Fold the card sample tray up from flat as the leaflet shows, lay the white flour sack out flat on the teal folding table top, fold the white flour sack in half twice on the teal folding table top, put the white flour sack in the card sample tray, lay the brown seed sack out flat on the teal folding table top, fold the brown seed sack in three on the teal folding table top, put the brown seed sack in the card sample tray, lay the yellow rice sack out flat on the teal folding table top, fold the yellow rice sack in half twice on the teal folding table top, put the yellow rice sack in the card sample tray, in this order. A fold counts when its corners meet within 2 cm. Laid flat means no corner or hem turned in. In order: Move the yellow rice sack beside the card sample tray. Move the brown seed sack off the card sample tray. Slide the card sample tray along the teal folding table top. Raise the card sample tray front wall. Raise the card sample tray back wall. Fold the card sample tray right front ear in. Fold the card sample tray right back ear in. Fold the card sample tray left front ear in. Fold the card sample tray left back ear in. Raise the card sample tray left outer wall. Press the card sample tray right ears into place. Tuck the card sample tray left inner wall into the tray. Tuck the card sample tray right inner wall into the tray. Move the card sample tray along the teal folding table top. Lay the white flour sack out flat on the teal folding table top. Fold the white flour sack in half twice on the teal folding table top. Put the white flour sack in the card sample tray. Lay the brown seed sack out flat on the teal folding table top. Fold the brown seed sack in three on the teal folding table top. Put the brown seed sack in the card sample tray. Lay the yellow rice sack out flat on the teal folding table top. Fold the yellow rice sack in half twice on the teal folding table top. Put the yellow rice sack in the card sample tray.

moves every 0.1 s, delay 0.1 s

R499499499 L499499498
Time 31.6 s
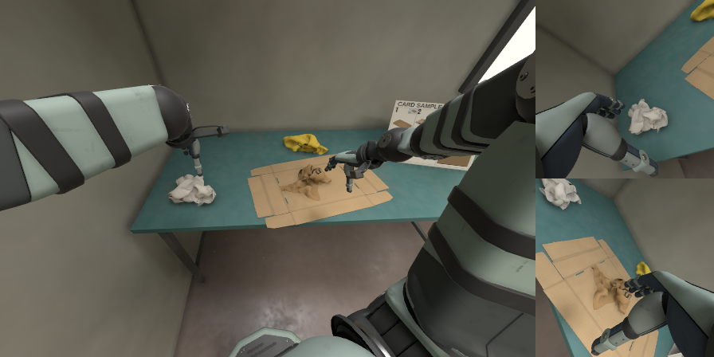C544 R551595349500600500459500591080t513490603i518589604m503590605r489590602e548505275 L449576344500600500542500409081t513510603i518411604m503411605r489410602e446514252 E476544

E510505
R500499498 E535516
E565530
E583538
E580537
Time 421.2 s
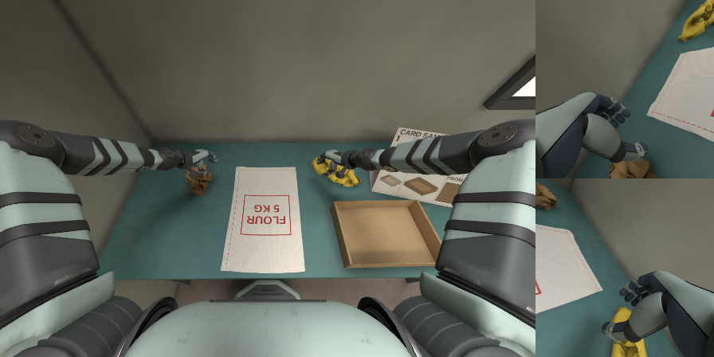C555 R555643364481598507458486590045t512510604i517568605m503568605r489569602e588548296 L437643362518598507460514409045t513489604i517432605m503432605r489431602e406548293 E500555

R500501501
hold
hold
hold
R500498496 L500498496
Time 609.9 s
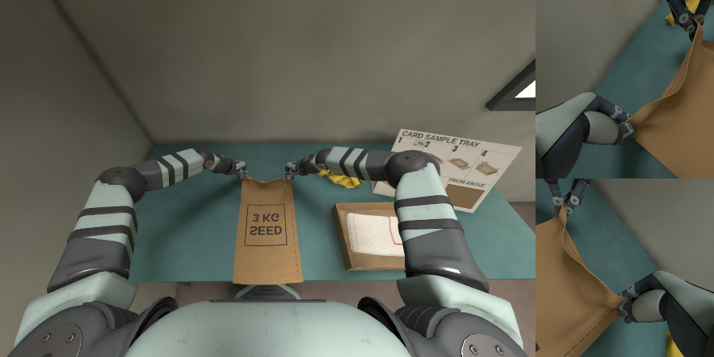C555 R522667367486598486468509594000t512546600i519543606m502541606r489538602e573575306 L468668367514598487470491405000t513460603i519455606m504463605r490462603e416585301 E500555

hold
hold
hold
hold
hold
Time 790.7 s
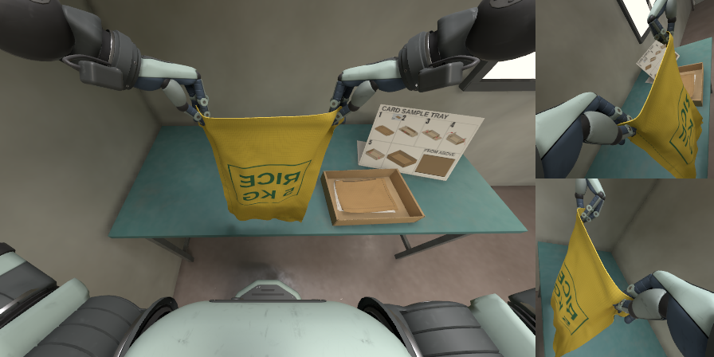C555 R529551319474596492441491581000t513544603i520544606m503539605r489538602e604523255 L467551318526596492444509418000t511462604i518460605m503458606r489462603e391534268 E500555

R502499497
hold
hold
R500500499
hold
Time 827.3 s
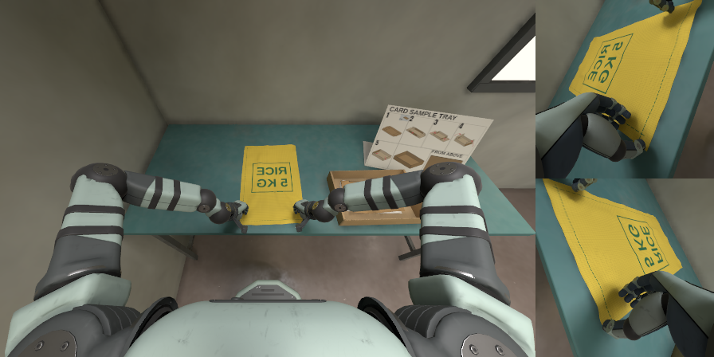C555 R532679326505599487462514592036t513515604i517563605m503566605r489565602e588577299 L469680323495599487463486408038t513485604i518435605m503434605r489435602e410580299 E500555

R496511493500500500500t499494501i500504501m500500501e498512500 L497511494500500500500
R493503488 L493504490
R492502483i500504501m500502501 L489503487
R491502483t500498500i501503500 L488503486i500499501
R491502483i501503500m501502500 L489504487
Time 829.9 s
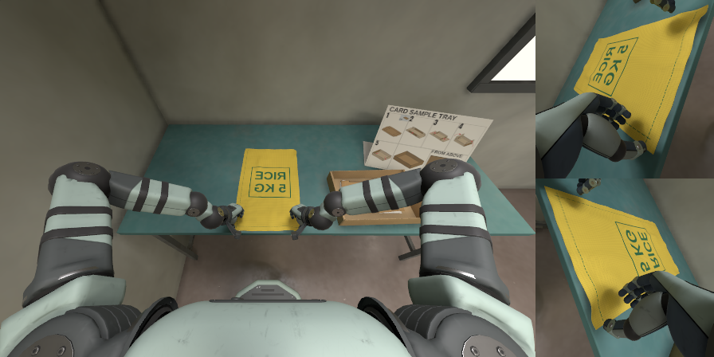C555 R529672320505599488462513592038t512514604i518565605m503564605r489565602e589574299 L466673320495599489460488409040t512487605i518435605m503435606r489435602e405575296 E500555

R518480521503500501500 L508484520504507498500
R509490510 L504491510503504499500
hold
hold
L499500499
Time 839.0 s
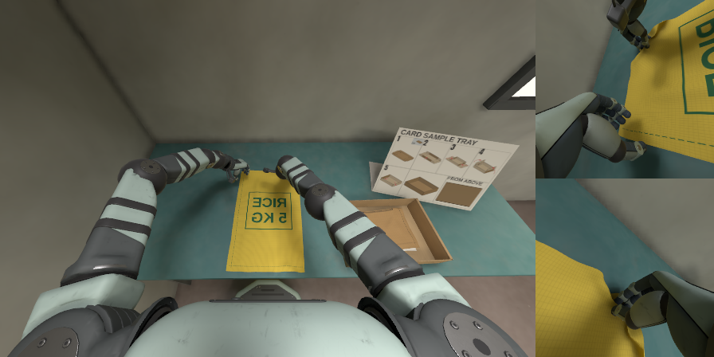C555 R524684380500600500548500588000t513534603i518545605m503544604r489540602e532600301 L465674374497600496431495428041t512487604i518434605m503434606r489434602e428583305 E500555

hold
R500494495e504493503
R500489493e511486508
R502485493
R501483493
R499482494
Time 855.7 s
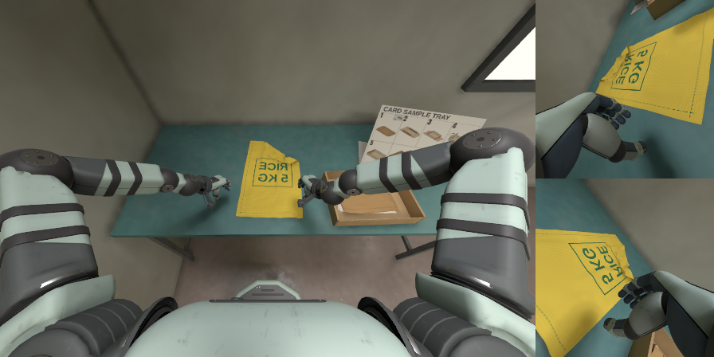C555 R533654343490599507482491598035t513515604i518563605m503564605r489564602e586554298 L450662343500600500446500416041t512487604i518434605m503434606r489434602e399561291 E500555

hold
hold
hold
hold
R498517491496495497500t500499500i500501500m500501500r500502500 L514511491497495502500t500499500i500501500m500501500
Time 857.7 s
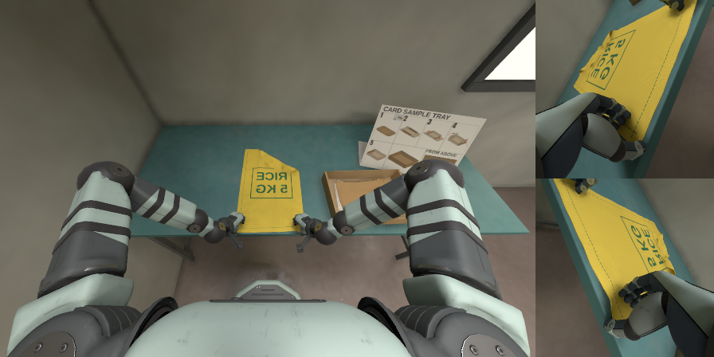C555 R531684314501600498460502592037t512514604i518565605m503565605r489565602e583577302 L466684314499600498464498407039t513486604i518435605m503436605r489435602e412579300 E500555

R500504496514501505500e511534487 L498505494513500496500e493531490
R502504497514501505500e505539487 L498505495514499496500e500536490
R502504497515501505500e502543485 L498506496515499496500e505542488
R502505497516501505500e500546480 L497506496515500495500i500501500m500500501e505545483
R501506497518501505500e500550472 L497507496518500495500e502550474
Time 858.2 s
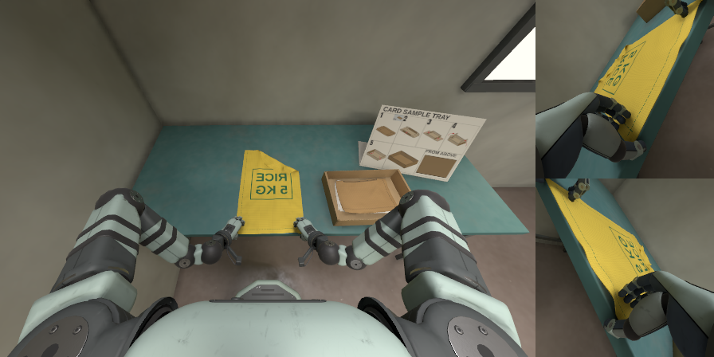C555 R531686313492597524462475589037t512514604i518564605m503565605r489565602e588596296 L467686313507597524465525410040t513486604i518435605m504434605r489435602e410597295 E500555

R501506497520501506500e500550466 L498507495520499494500i499502500e495554461
R502504497515501504500e500534475 L497505496514499497500e492537467
L496503498506499500500m500502500
Lm499503500
Lm499503500
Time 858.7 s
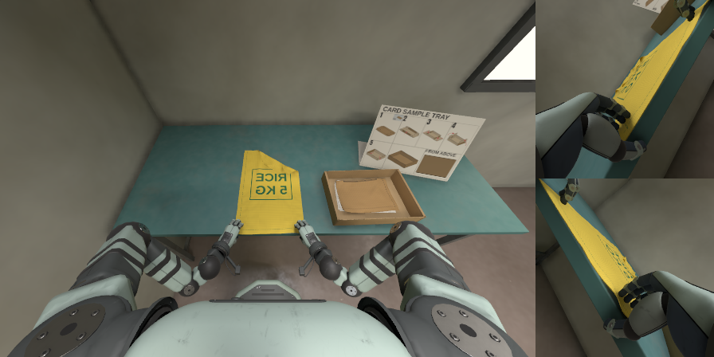C555 R532687313487588545465453581038t512514604i518565605m503565606r489565602e588615284 L466688312512588546469547418040t513487604i517434606m504433606r489435602e409617282 E500555

R500500500m500499499 L499501500i500503499m499503500
Rt500501500i500499500m500497499r500498500 L499501499500500500500m500503500r500502500
R499500498504501501500t500505500i500495500m500494500r500495500e505511484 L500502498504500499500i501505500m500506500r500505500e494510485
R498501496509502502500m500495500r500495500e509522468 L500502497509499499500r500506500e490521468
R499501494512502503500t500504500i500495500m500495500r500495500e507525462 L500502494511498499500m501501499r500506500
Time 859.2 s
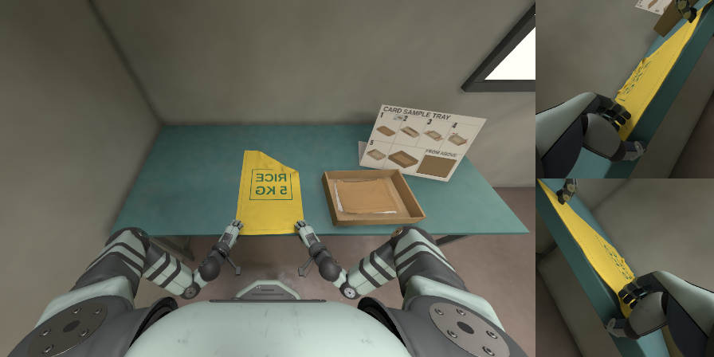C555 R531687313486586549467449579033t513517604i518563605m503563605r489562602e589617281 L467688311513586550469551420039t512487604i517437605m503435606r489438602e408619278 E500555

R500501495512502503500t500504500i500495500m500494500r500495500e504523463 L500502494512498498500i500505500r500504500
R500501496512502502500i500495500e500521465 L500502496512498498500i500506500
R499501496512502502500t500503500e496520467 L499501497512498498500i500506500m500499500
R499501496512502502500t501507499i500494499m500497499r500496500e493518470 L499501496512498498500t500495500i500504499m500501500
R499501496511502502500t500499500i500498500m500499500r500500499e491516472 L499501495512498499500t501481496i499510497m500506499
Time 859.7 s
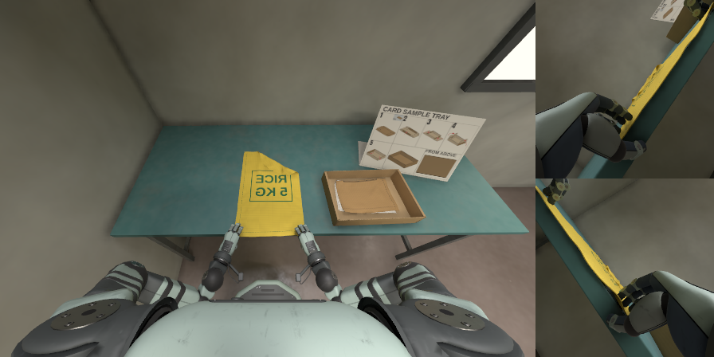C555 R531688311484572567472431567022t513522604i518557606m503556606r489556602e591629262 L467688310514573567475568432036t512486604i518440606m504436605r489443602e408631260 E500555

R500500497507501502500t500501500i500498500m500499500r500499500e493510482 Lt500498500i500504499m500502500
Rt499499501i500499500r500502500 L499500499503500500500t500502501m500504501
Ri500500499 Li500498501m500503501
Lm500504500
Ri500501500m500501500 Lt501487497i500506499m500503499r500503500
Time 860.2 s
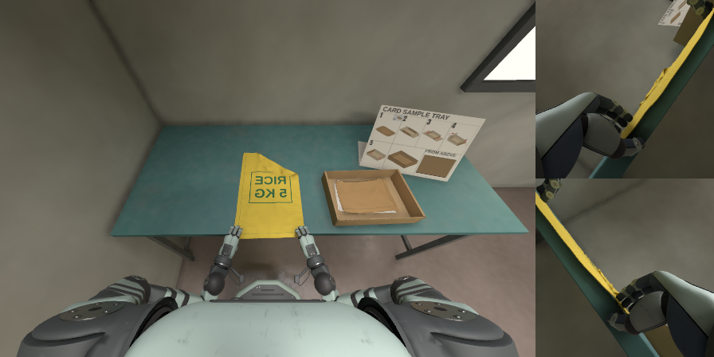C555 R531688311484566573474426561020t512523605i518555605m503555605r489556602e589634254 L467688310514566574476574438028t513482605i518442605m504442605r489443602e410635252 E500555

L500500499t501490498i500506499m500501499r500504500
hold
Rt500501499 Lt500494499r500502500
Rt500503499m500499500r500499500
R499499499501501500500t500506500i500496500m500495500r500496500 L500499500
R499498498t500505500i500495500r500495500e500502495 L500498500501500500500i500506499m500501500r500501500e499501494
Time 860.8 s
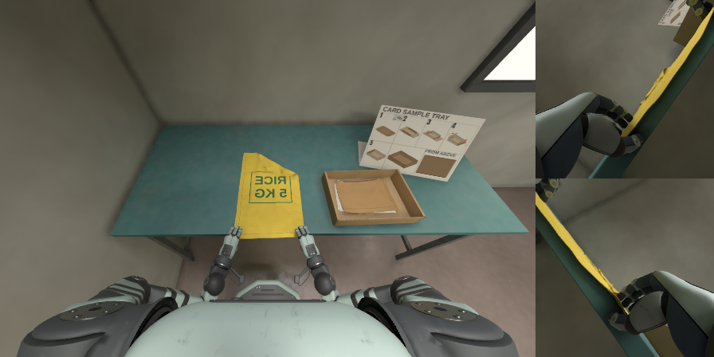C555 R531688311484566573474425561019t512524604i518556605m503555605r489556602e589634254 L467688309514566574476574438022t513477604i518443605m504443604r489448602e410635252 E500555

R499497498501500500500t500499500i500495500m500494500r500495500e502501493 L500498499t500495499e499502492
R500497498i500495500m500494500r500495500e502500494 L501497498501500499500t500494499e499501493
R500497498501500501500i500495500m500494500r500495500e501501494 L501497498501500499500m500501500r500501500e500501494
R499497498502500501500i500495500m500494500r500495500e500501494 L501497499502500500500t500496499i500503499e500501494
R499497497i500495500m500494500r500495500e500501494 L501497498t500496499m500501500r500502500e499501494
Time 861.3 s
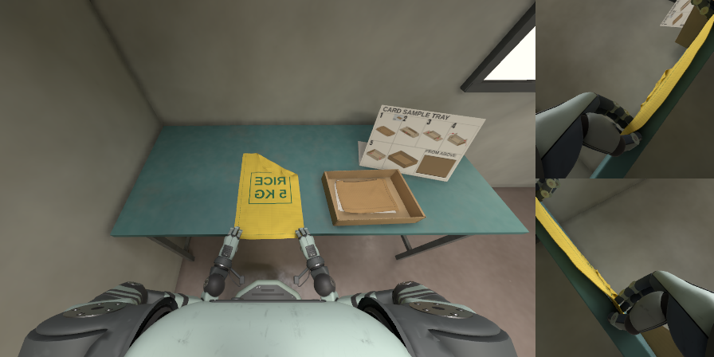C555 R531686310484565575475424560011t512524604i518548605m503546606r489548602e589634251 L467687309514565575477576439015t514474604i518448605m504444604r489449602e409636249 E500555

R499497497501500500500i500494500m500494499r500495500e501501494 L501496498e499501495
R500497498i500494499m500494499r500494500e501500495 L500497498501500499500e499500495
R500498498i500494498r500494500e502500495 L500497498m500501500e499500495
R500498498t501513497i499493497m500497498e502500495 L500497498t499498500i500501500e498500495
R500497498t503530488i498486493m501493495e502500495 L500498498e498500495
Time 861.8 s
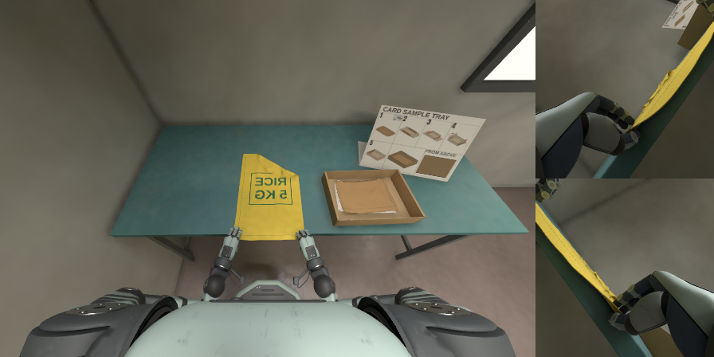C555 R530685309483564575475423559004t512523605i518540604m503540606r489539603e590634248 L468686308515564576477577440011t514471603i518450604m504446604r489450602e409636246 E500555

Rt506541476i497479487m502488492 Lt500498500i500502500m500501500r500501500e498500496
Rt506539475i497478486m502487492 L500499499t499505502i500496501m500498501
Rt506535477 L500499499t499502501i500499501m500502501r500504500
Ri497477486m502488493 Lt500499501i500502501m500503501r500506500
Rt506534477 Lt500496500m500505500r500506500
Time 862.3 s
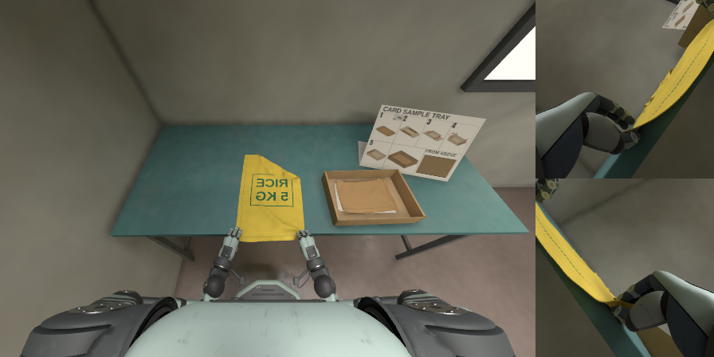C555 R530684309483564575475423559000t513534602i518539604m503538604r489538602e590634247 L468685308515564576477577440012t512472604i518449605m504446605r489453603e408636244 E500555

Ri496476485m502487492 Lt500496500i500505500m500505500r500506499
Rt506535477i496475484 Li500505500m500505500r500506499
Lt500501500i500505500m500505500
Li500505500m500505500
Rt506535476 Li500506499m500505500
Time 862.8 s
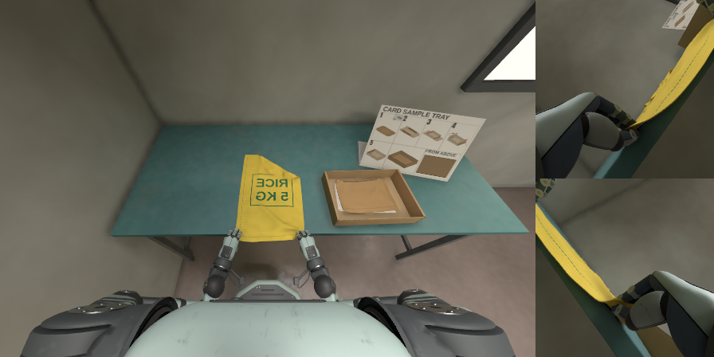C555 R530684309483564575475424559000t513535602i518540605m503538605r489538602e590634247 L468685308515564576477577440003t513470604i518456606m504454605r489462602e408636244 E500555

Re500501495 Lm500505500e500500496
Li500504499m500506500
Lt500491497i499505498m500502498
Lt501489497i499506498m500502498
R500500499 Lt501488497i499507497m500502498
Lt501487497
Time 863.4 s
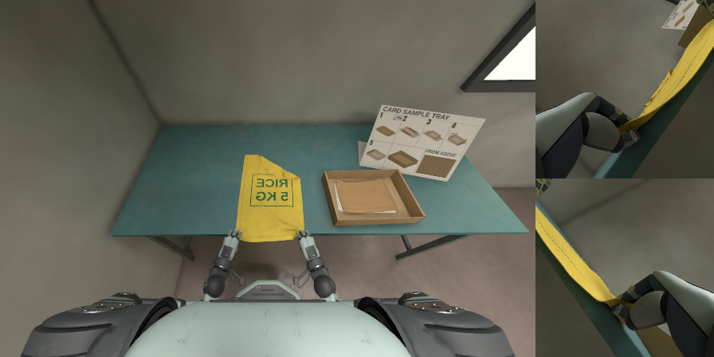C555 R530685309483564575475423559000t513535602i518540605m503538605r489538602e591634246 L468685308515564576477577440000t513471604i518459605m504459605r489462602e408636243 E500555

Lt501486496i499508497
L500500500t500490497i499505498
L499500500i498506498
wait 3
R500488499e507496497 L500489499e493497497
R501476500e514492496 L500477501e486492495
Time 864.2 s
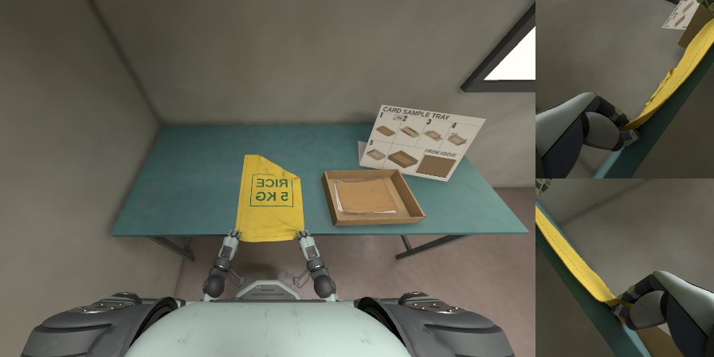C555 R530685309483564575475423559000t513535602i518540605m503538605r489538602e591634246 L467685308515564576477577440000t512470605i518459605m504460605r489462602e408636243 E500555

R501469511500499500500e518487504 L500469511500502501500e482487504
R500465522499497500500 L500465522499503501500t501489497i499507497
R500463529499496500500 L500464529498504500500t501488496i499508497m500503499
R500464529498496499500 L500464529498504500500t502487496i499509496
R500461525498496499500 L499461525498504501500t502486496i499510496
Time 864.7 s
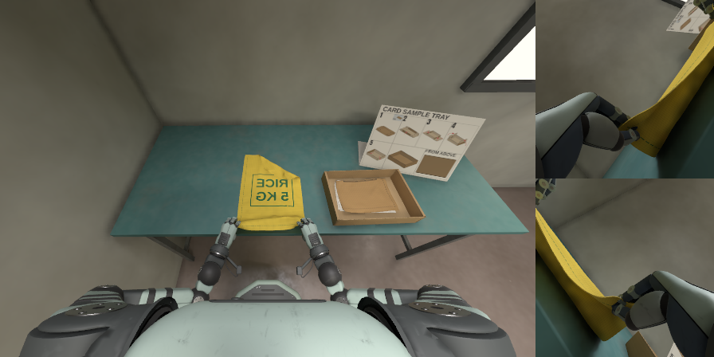C555 R530668317481565574472425560000t513535602i518540605m503538605r489538602e600626251 L467669316517565574474575439000t512470605i518458605m504460605r489462602e399628248 E500555

R500458519497495500500 L499458519497504501500t502485495
R500455513495495500500 L500455513495505500500t502484494i498511495m500504498
R501453509494495500500 L500453510494505500500t502482494i498512495m500505498
R501452508493495500500 L500452508493505500500t502481493
R500452507493495500500 L500452507493505500500t503481492i500514494
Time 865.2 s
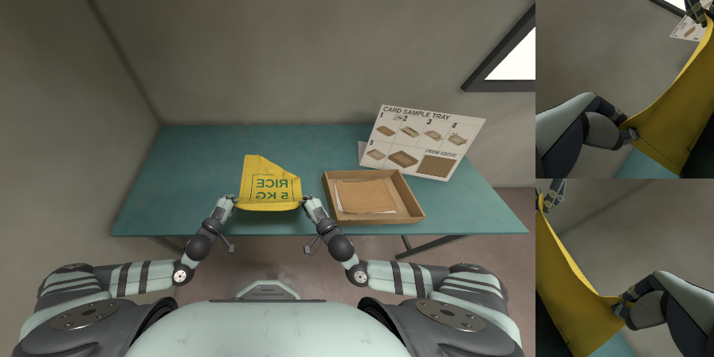C555 R530646327476571566467430563000t513535602i518540605m503538605r489538602e611611259 L467646326521571567469570436000t511469605i516458605m503460605r489462602e388613257 E500555

R499452506493494499500 L500452507493506500500t504479492m502505497
R499453505494494499500 L501452506493506500500t504478491i501515493e483456504
R499455504494495499500 L501454504494505500500t504477490m501506496
R499457502493495499500e509464500 L500456501494505500500t504476490i497514493
R500458500493495499500 L500457500493505501500t504476489i498516492m500507496
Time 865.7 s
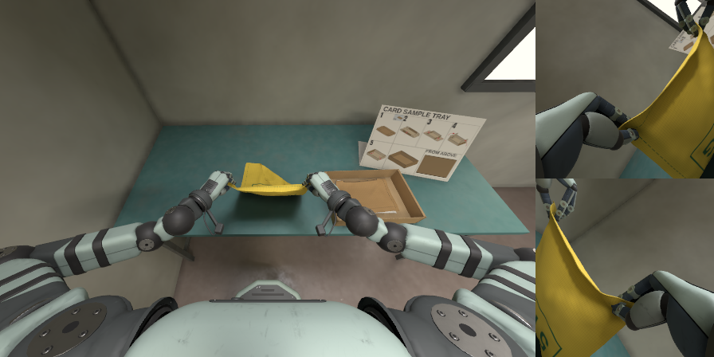C555 R529620331472579554460439568000t513535602i518540605m503538605r489538602e619588261 L467621330527579555462561431000t511468605i518459605m504460605r489462602e378591260 E500555

R501460498492496499500 L500458498492505501500t505475488
R501458497491496499500 L498457496491504501500t505474488i497517492m501508496
R500457495491496498500 L498456495490504501500t505473487i497517491
R501455493490497498500 L498454493490504501500t505472486i497518491
R501454492490497498500 L497454492490503502500m501509495e507472511
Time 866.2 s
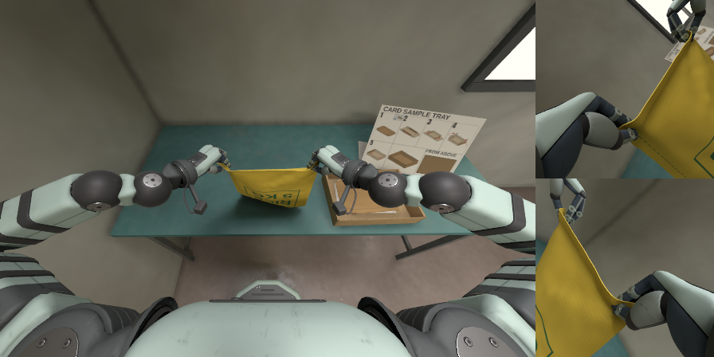C555 R529596330469586540454449573000t513536602i518540605m503538605r489538602e620571265 L467597329531586541456551426000t511468605i518460605m503460605r489462602e377571264 E500555

R500453493491497498500e491476514 L497453492491503502500t506470485i497519490e508474511
R500453493491496499500e489477515 L498452492491504501500t506469484e510475509
R500453493490496499500i495474483 L498453493491504501500t506468483i496520489m500510494e511476510
R500453493491496498500t506533477e487469509 L498453493491504501500t506467482e512473509
R500453493491496498500e487464504 L498453492491504501500t507467481i496521488m500511494e514469505
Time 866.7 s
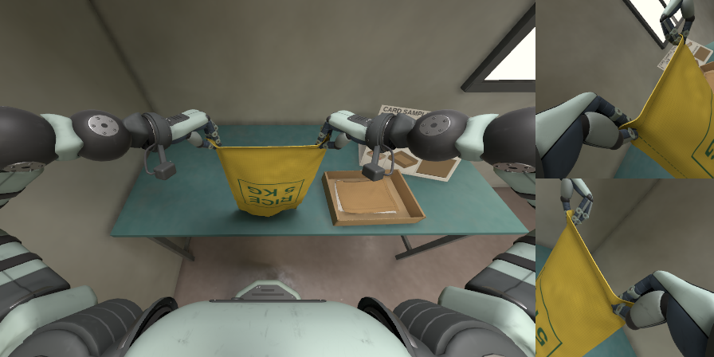C555 R529570326468592522448463577000t513537602i518541605m503539605r489538602e614557272 L466571325531592524451537421000t511468605i518459605m505460606r489462602e381557269 E500555

R500453493491497499500e486463500 L499453492491504501500t507466480e514465500
R500465494494498499500e488472498 L499465494494504501500t507465479i496523487m502511493e511472498
R500485497i495473483 L499484497498502501500t507464479
R501498500499499500500 Lt507464478i495524486m501512493
Lt507463477
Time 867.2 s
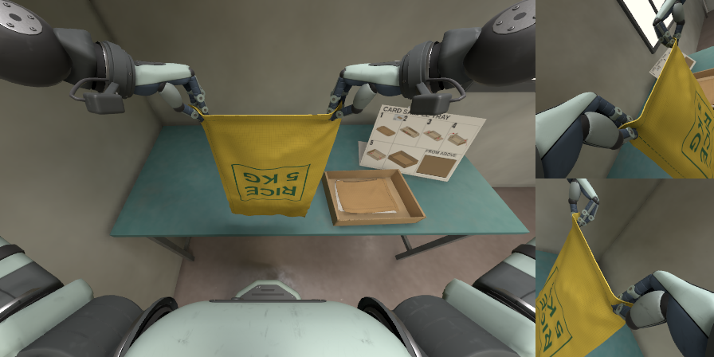C555 R528550322468594509444474578000t513537602i519541605m503539605r489538602e609542272 L466551322532594510446526420000t511467604i518458605m503460605r489462602e387542270 E500555

R501502501t506533477 Lt508462476i495525485m501512492
L499502500500500500500t508462475i495526485m501513492
Lt508461474i495526484
L499501499t508460473
Lt508459472i495527483m502514491
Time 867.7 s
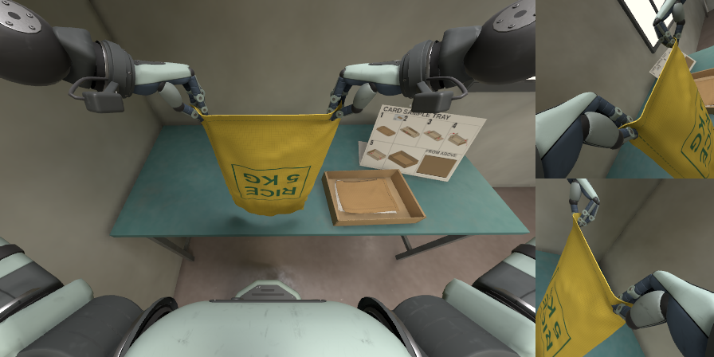C555 R528551322468594508443474578000t513537602i519541605m503539605r489538602e609542272 L466551322532594509446526420000t511467604i519459605m503461606r489462602e387542269 E500555

Lt508459471
hold
hold
hold
hold
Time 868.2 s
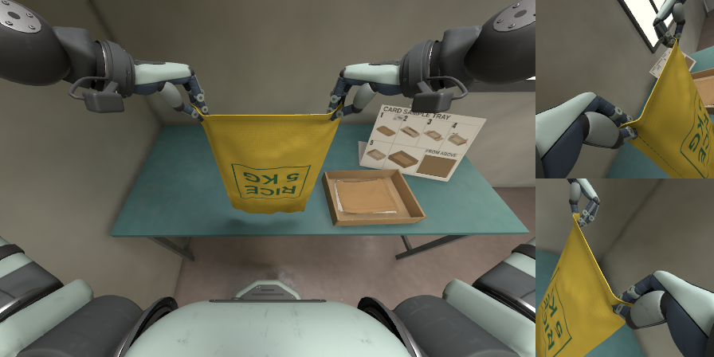C555 R528551322468594508443474578000t513537602i519541605m503539605r489538602e609542272 L466551322532594509446526420000t511467604i518459605m503461605r489462602e387542269 E500555

hold
hold
hold
hold
hold
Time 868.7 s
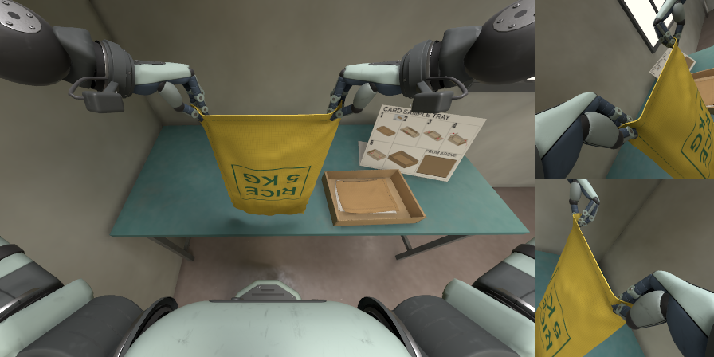C555 R528550322468594508443474578000t513537602i519541605m503539605r489538602e609542272 L466551322532594509446526420000t511466604i518458605m503461605r489462602e387542269 E500555

hold
hold
hold
hold
hold
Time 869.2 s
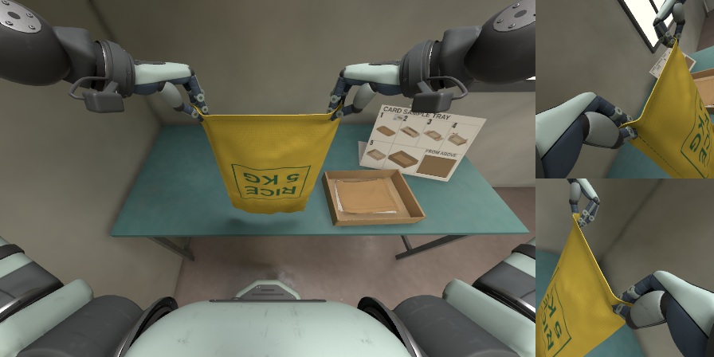C555 R528550322468594508443474578000t513537602i519541605m503539605r489538602e609542272 L466551322532594509446526420000t511466604i519458605m503461605r489462602e387542269 E500555

hold
R497507483493493495500e498491496 L496506482493508504500e499494493
R493512464485486492500e495483493 L494512464485515508500e498488486
R491513456482483491500e493482494 L492514457482517509500e500485485
R491515457482483490500e491485499 L492515457482517510500e502486488
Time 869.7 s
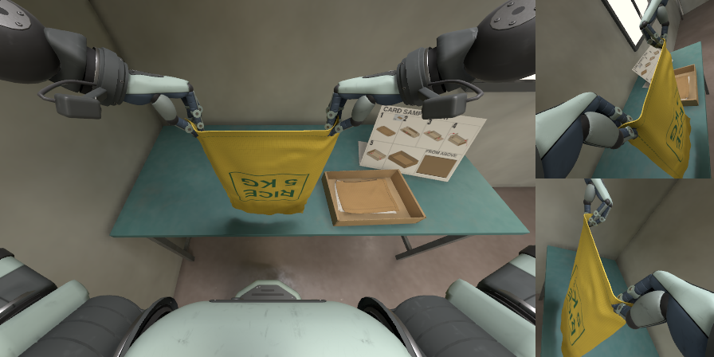C555 R526554312475596491432489573000t513538601i519542605m503540606r489538602e608538270 L464554311525596492434511425000t511466604i519458606m503461605r489462602e386540266 E500555

R492520464483485491500 L494520464483516509500e502493495
R494527472485487493500 L496527473485514507500i495529482e501499499
R497536484491491496500 L497535484491509505500e494508498
R499543492497495498500 L498542492497504502500
R501547495499497499500 L499547495499503501500
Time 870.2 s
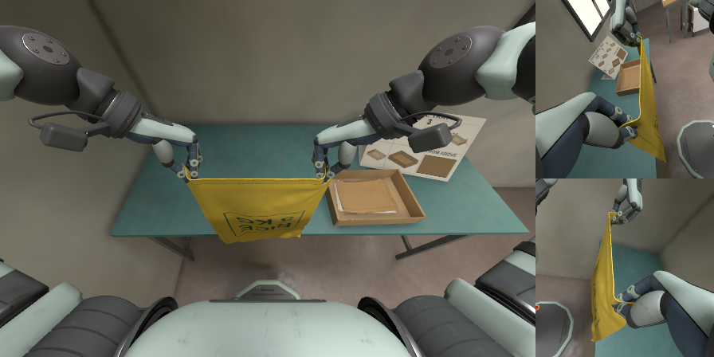C555 R523567296492593464418514556000t512539601i519542606m503540606r489538602e605536272 L462568296509593465420486442000t511466604i519457606m503461605r489462602e386537262 E500555

R501549496 L499549497499502500500
R501550498500498500500 L499550499
R501551500499498500500 L500551500500502500500
R501550500499498500500 L500551500
R502550499 L499550500500502500500
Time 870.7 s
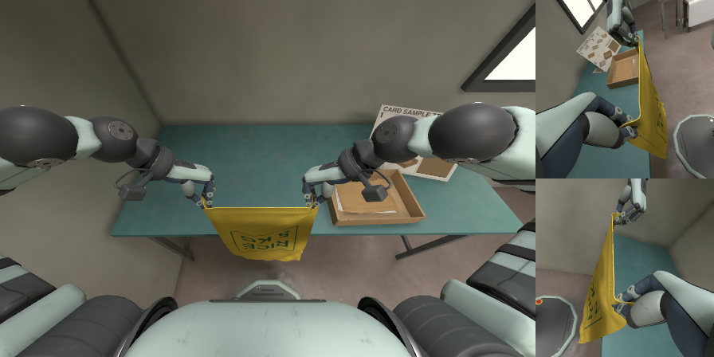C555 R523593296494593463417516554000t512539601i519542606m503540606r489538602e609546276 L462594296507593464419484444000t511466604i519457606m503461605r489462602e381547264 E500555

R501550498500498500500e502525510 L499550499
R501550498e500526511 L500550499500502500500
R501548501500498500500e499524510 L500549502
R501546506e497522510 L500547506500501501500
R501542514502503499500e496520510 L499542514501497501500
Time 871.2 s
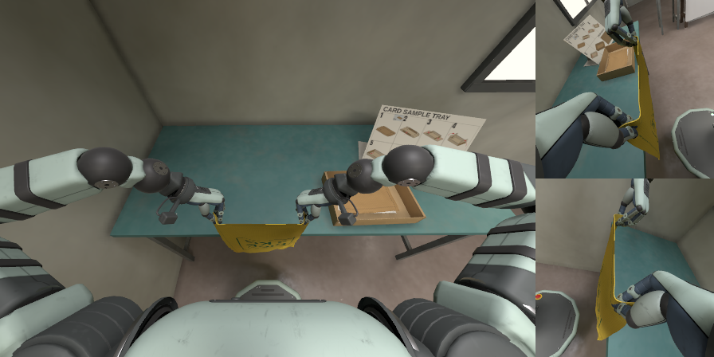C555 R523619298495592462416517552000t512539601i519542606m503540606r489538602e609558281 L462620297506593463418483446000t511466604i519457606m503461605r489462602e381557268 E500555

R501539521504508498500e493518511 L499538522503492502500
R501535528505510497500e492516512 L499534529505490503500e507514516
R501532533505511497500 L498532533506489503500
R501531536505511497500 L498531536505489502500
R501530537505511497500 L499531537505489502500
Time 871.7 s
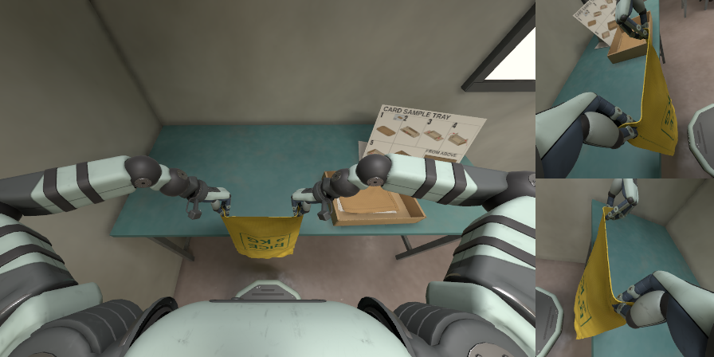C555 R523637313494595469426517565000t513539601i519543606m503540606r489538602e605567287 L461638312506595469428483433000t512466604i519457606m503462605r489462602e385564276 E500555

R501530537505512497500 L499531537505488503500
R501530537506512498500 L499529537506488503500
R502528538505511498500 L499527538505489502500t508460472
R501525539504511499500e482517513 L499525539504489501500e517517519
R501524541503512500500e482519512 L499523541503488500500e518518517
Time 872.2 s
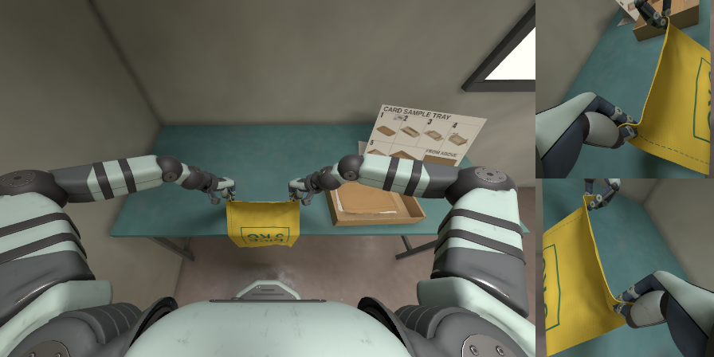C555 R523652334493597478442514580000t513539601i519543606m503540606r489538602e597573294 L461653334508597478445486418000t512465604i519458605m503462605r489462602e393569286 E500555

R501522542503512500500e480517512 L499522542503488500500e521517518
R500520543503511500500e477515513 L500520542503489500500e523516517
R500519543503511501500e475514513 L500518542503489499500
R500518543503511501500e472516512 L500517543503489499500
R500516540502511500500e470516511 L500515540502490499500
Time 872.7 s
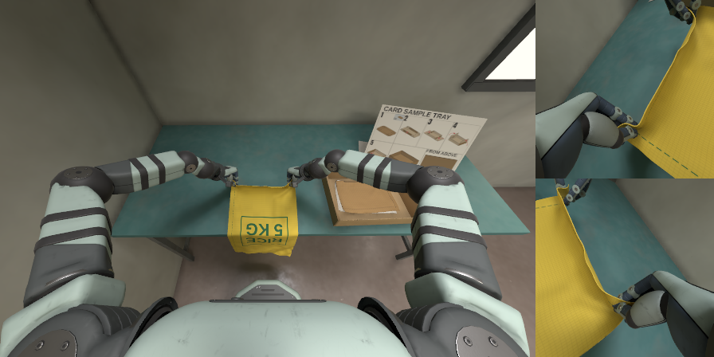C555 R523663358488598484460510591000t513539601i519543606m503540606r489538602e586581300 L460664357513598484463490408000t512465604i518458605m503462605r489462602e404578295 E500555

R500510523501507500500 L500509523502494500500
R500503506 L500503506501498500500
hold
R500498497501500500500
hold
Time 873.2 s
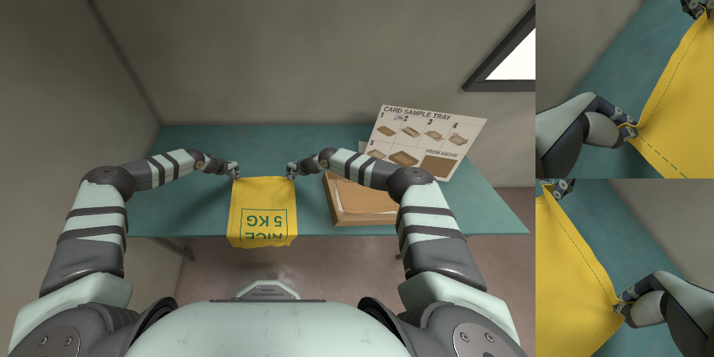C555 R523667367486598486468509594000t513539601i519543606m503540606r489538602e578585303 L460668366514598486470491405000t512465604i518458605m503462605r489462602e412582299 E500555

hold
R500501500
hold
hold
hold
